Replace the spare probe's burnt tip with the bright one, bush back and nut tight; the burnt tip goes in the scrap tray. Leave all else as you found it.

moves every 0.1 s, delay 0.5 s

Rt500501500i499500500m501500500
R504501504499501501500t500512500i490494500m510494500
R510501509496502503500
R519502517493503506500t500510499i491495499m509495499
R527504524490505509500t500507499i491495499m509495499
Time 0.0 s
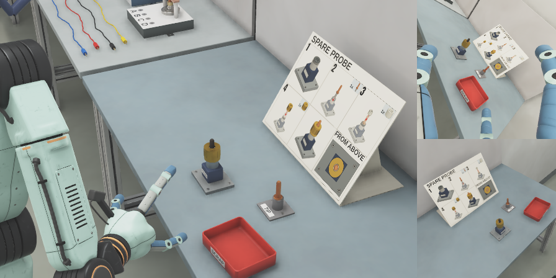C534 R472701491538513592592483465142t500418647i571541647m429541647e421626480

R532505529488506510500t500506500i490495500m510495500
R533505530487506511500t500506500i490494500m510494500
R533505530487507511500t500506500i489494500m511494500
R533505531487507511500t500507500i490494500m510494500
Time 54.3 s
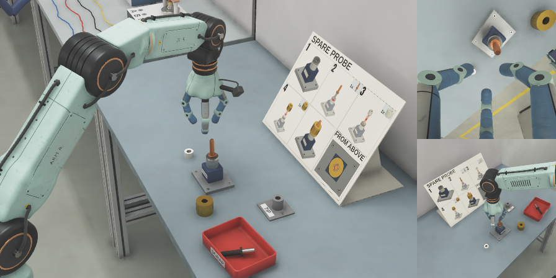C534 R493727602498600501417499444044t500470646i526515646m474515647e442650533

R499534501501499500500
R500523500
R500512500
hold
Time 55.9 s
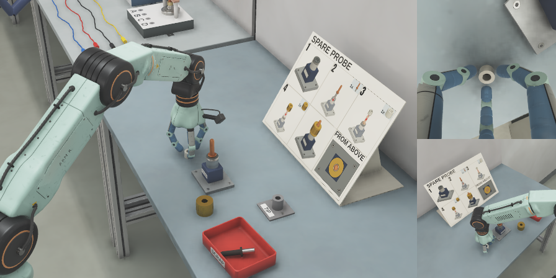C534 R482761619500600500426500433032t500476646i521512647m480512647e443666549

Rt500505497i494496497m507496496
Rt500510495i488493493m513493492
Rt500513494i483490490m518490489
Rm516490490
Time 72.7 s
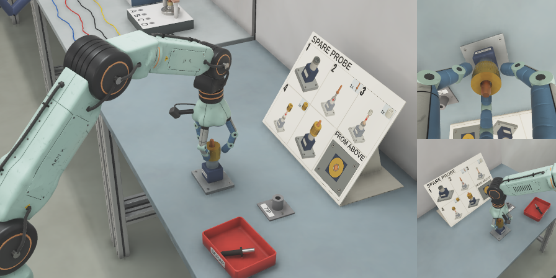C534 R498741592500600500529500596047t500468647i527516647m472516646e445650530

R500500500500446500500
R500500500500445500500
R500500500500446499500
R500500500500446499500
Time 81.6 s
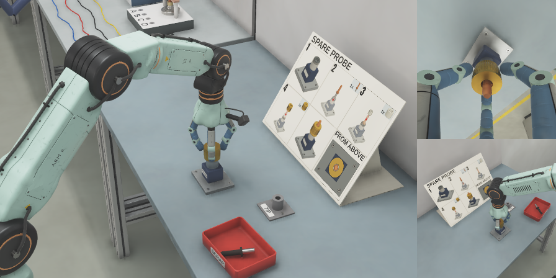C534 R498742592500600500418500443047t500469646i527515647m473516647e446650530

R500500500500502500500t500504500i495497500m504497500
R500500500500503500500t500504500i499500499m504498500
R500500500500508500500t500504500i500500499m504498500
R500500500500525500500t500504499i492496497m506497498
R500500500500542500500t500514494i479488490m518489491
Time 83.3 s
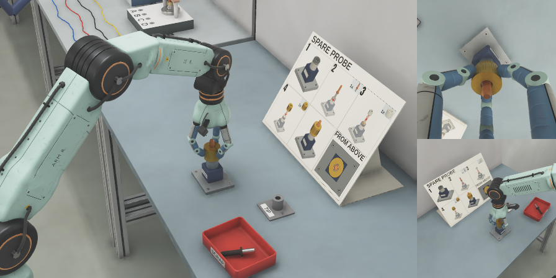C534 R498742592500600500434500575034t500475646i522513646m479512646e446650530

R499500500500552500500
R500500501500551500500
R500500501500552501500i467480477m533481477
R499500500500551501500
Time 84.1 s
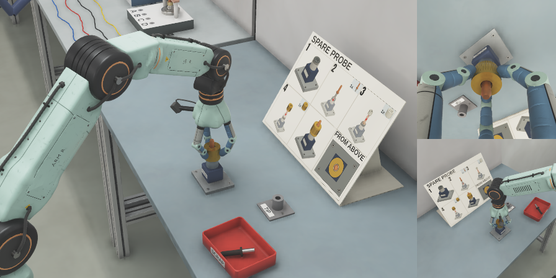C534 R498742592501600500574500567034t500475646i521513646m478512646e446650530

R500500501500551500500
R500500501500551500500
R500500501500551500500
R500500501500551500500
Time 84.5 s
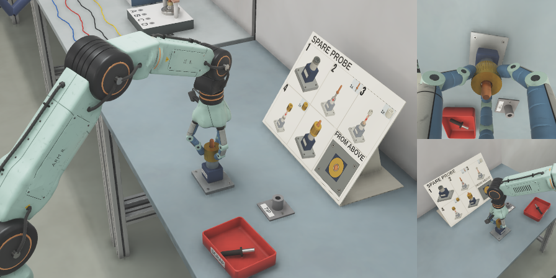C534 R498742592500600500600500496034t500475646i522513646m479512646e446650530

R500500501500552500500
R500500501500551500500
R500500501500550500500
R500500501500548500500
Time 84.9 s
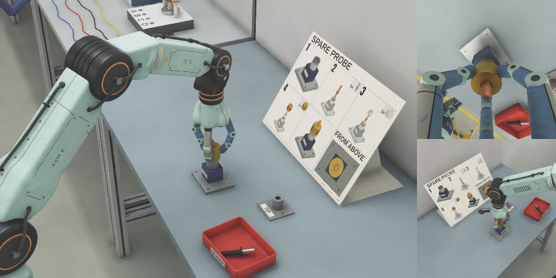C534 R498742592500600499567500426034t500475646i522513646m479512646e446650530

R500500501500530500500
hold
hold
hold
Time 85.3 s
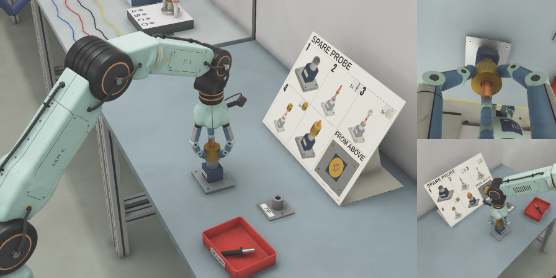C534 R498742592500600499497499400034t500475646i522513646m479512646e446650530

R500499501t500514494i482489491m518489491
R500499500501498500500t500499500i499500500m501500500
R500499500501496500500t500498500i501501500m498501500
R500499500500491500500t500496500i503502500m497502500
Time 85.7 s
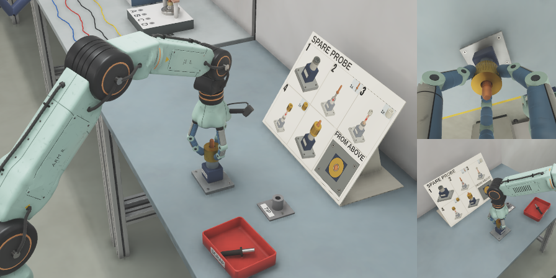C534 R498742592500600500452500412034t500475646i522512646m479512646e446650530

R500500501500474500500t500497500i503501500m497502500
R500500501500456500500
R500500500500447499500m499501500
R500500499500446499500m499501500
R500500500500446500500t500499500i501501500m498501500
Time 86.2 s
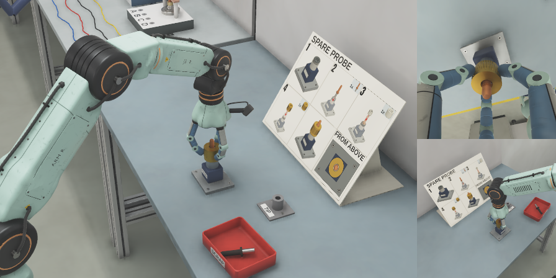C534 R498742592500600500456500410039t500472646i524514647m477513647e446650530

R500500500500446500500
R501500500500447500500t500499500
R500500500500446500500
R500500500500446500500
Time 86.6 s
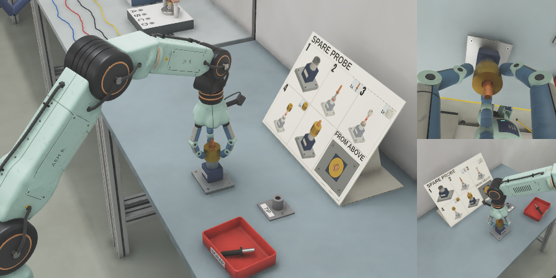C534 R498742592501600500520500402044t500470646i526515647m475515647e446650530

R500500500500447500500
R500500500500446500500
R500500500500446500500
R500500500500447500500
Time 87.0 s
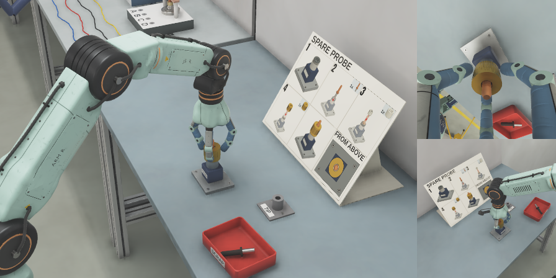C534 R498742592500600500586499448046t500469646i527516647m473516647e446650530

R500500500500447500500
R500500500500445500500
R500500500500446500500
R500500500500447500500
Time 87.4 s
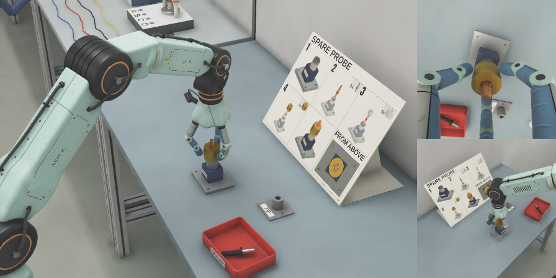C534 R498742592500600500596500528047t500469646i527516647m473516647e446650530

R500500500500446500500
R500500500500446500500
R500500500500446500500
R500500500500446499500
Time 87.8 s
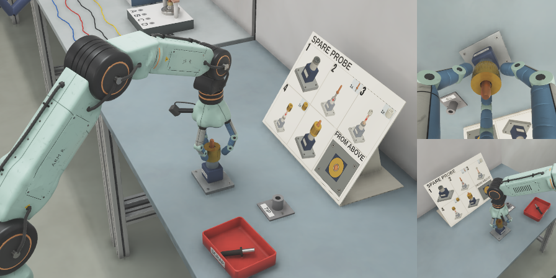C534 R498742592500600500545500589047t500469646i527516647m473516647e446650530

R500500500500450499500
R500500500500468500500
hold
hold
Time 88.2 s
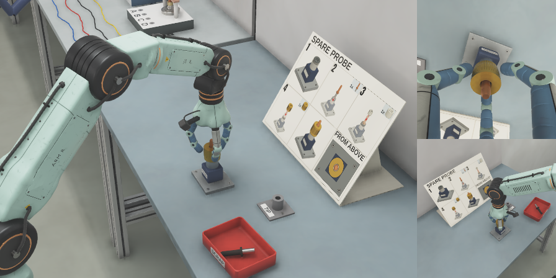C534 R498742592500600500465500594047t500469646i527516647m473516647e446650530

hold
R500500500500501500500t500504500i496497500m504497500
R500500500500502500500
R500500500500503500500t500504500i496497500m504498500
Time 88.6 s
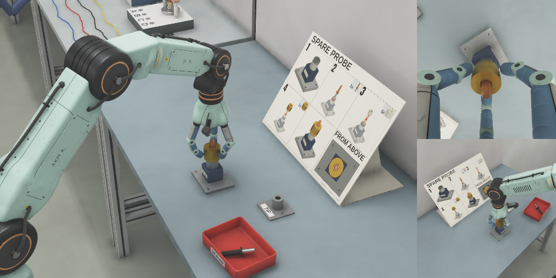C534 R498742592500600500419500559047t500469646i527516647m473516647e446650530

R500500500500508500500t500499500i495498500m505498500
R500500500500526500500t500501500i498500500m501500500
R500500500500544500500t500511496i485492494m513491494
R500500500500552500500t500522490i473485484m526484484
R500500500500553500500t500528486i466481476m534480476
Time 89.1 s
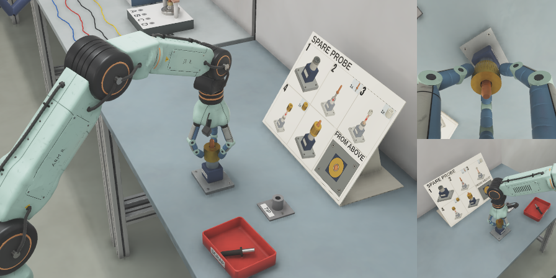C534 R498742592500600500420500560041t500471646i525514647m475514647e446650530

R500500500500554500500m533480477
R500500500500553500500m532480478
R500500500500554501500
R500500500500554501500
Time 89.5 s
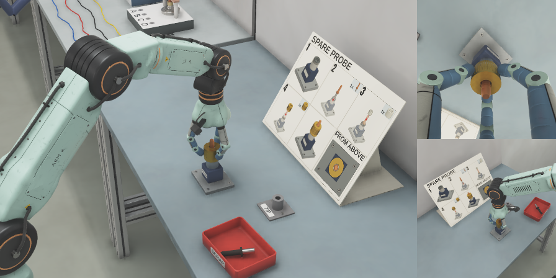C534 R498742592500600500448500585037t500473646i523513647m478514647e446650530

R500500500500554500500
R499500500500554500500
R499500500500554500500
R499500500500553500500
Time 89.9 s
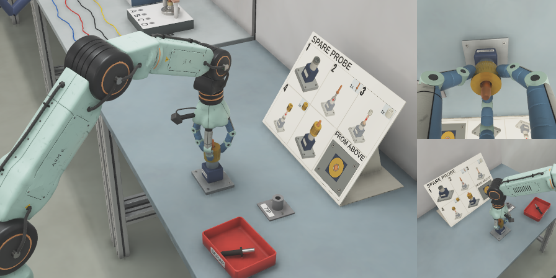C534 R498743592501600500526500596034t500475645i521512646m479514646e446650530

R499500501500554500500
R499500501500553500500
R499500501500549500500
R500500501500543500500i466484478m530478478
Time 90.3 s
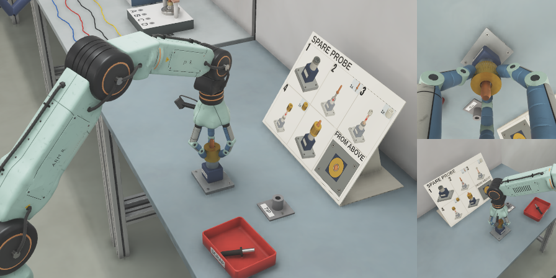C534 R498743592500600500589500546034t500475645i521512646m479514646e446650530

R500499501501537500500
R500499502501529500500i463487477m527475479
R500499501500517500500i462489477m525473479
hold
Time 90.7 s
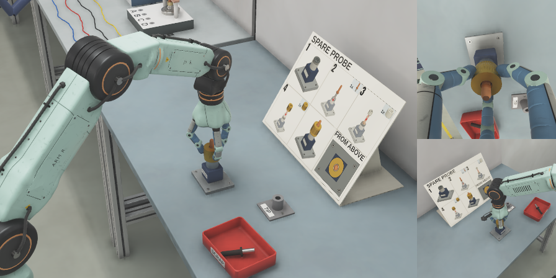C534 R498743592500600499595500468034t500475645i522511646m480515646e446650530

Ri460492477m523470479
hold
Rt500520491i468490483m521477484
Rt500507497i489497496m507492496
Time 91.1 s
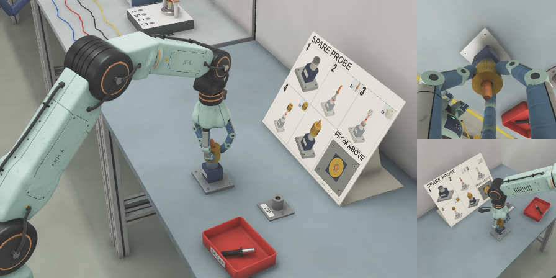C534 R498743592500600500564500423034t500475645i525508646m484518645e446650530

R500500501500500500500t500499500i501500500m499500500
Rt500497500i503502500m498501500
R500499500500500500500t500495500i505503500m497501500
Rt500481500i515512500m482506500
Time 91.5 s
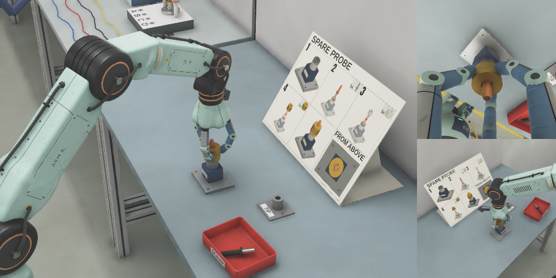C534 R498743592500600500561500420034t500475645i524508646m483519645e446650530

Rt500475501i520517500m470512499
Rt500480501i516514500m476506500
R500498500m487502500
R500490500i503504500m496498501
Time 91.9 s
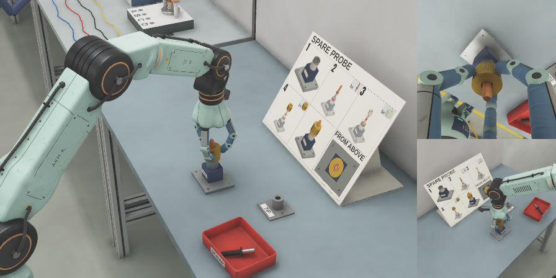C534 R498743592500600500561500421040t500472645i527508646m481521646e446650530

R500481500
R499470500500501500500
R498463499501501499500
R495463495505501496500
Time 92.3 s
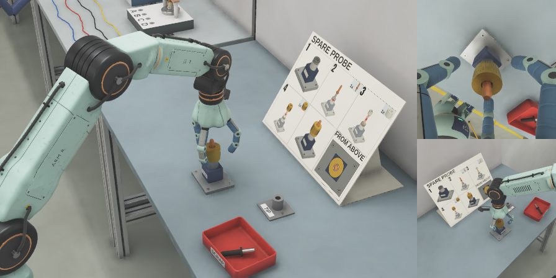C534 R498742592500600500561500421087t500448647i545524646m456529646e446650530

R492469491508501492500m500499500
R490475488511500489500
R488482488512500488500
R488485487512500488500
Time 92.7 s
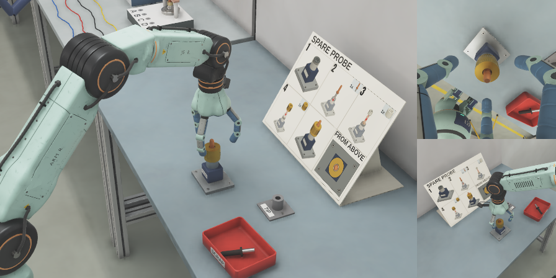C534 R498732592501600500560500420090t500447647i546526646m454527647e444648529

R488486487513500488500
R488487487513500488500
R489488488511500489500
R491490491509500491500
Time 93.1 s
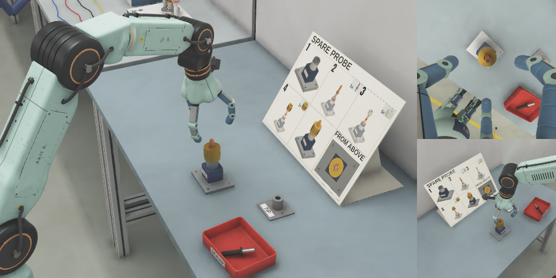C534 R495720589514598514560503420090t500447647i546526646m454527647e435637518

R493493494506500494500
R497497497503500497500
hold
hold
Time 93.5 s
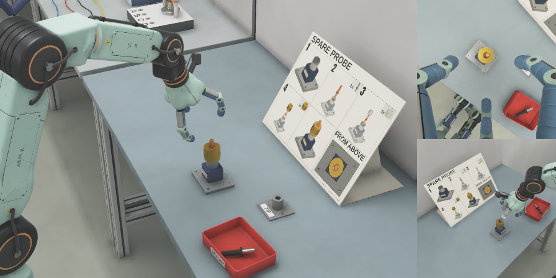C534 R490713584531589532561507421090t500447647i546526646m453527647e422627502

hold
hold
hold
hold
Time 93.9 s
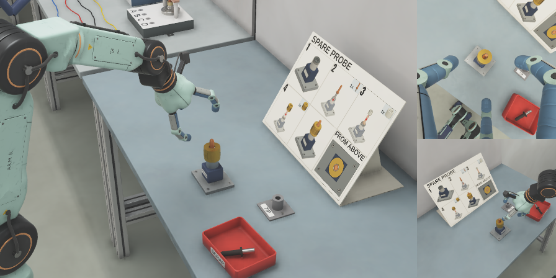C534 R488711582538584539561508422090t500447647i546526646m453527647e416625494

hold
hold
hold
hold
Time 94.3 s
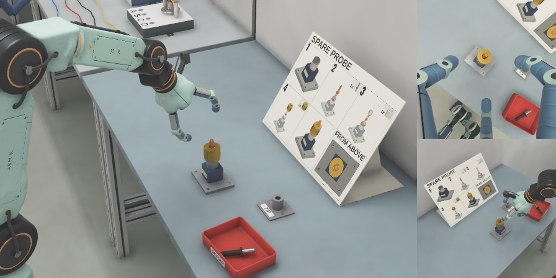C534 R488711582538584539561508422090t500447647i546526646m453527647e416625494

hold
hold
hold
hold
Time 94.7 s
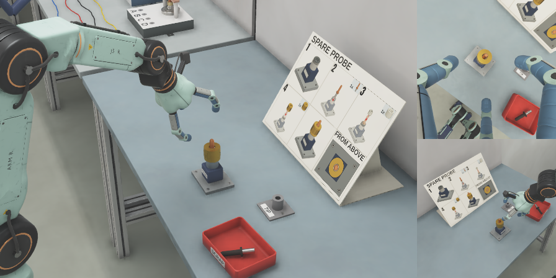C534 R488711582538584539561508422090t500447647i546526646m453527647e416625494

done
